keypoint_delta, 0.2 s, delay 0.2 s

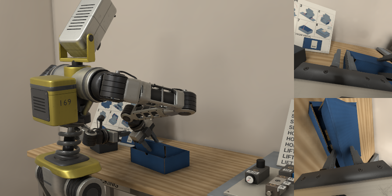R 13 509 1718, 46 79 40, 60 -61 52, 43. L -113 480 1825, 73 8 68, 68 -3 -73, 16. Base. Camera 617, 0 17 99, 100 2 0

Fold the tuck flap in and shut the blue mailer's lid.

R498503499504497503498502498 L500500500500500500500500500 B500500500
